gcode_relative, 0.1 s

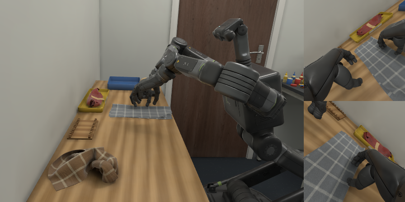R 558 -107 825, 2 2 -100, 100 7 2, 43, tips 15 18 124, 24 76 125, 7 76 125, -10 40 66, -22 39 59. L 544 60 898, 0 -22 -98, -97 24 -5, 50, tips 15 -14 124, 23 -79 125, 6 -80 125, -10 -40 66, -22 -39 60. Base. Camera 627 1052 1231, -10 -94 -32, -99 9 6

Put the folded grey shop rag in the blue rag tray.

T1 G91 G1 X0.0 Y0.0 Z-1.6 A0.0 B0.0 C0.0 S43.2
T2 G91 G1 X0.0 Y0.0 Z0.0 A0.0 B0.0 C0.0 S50.3
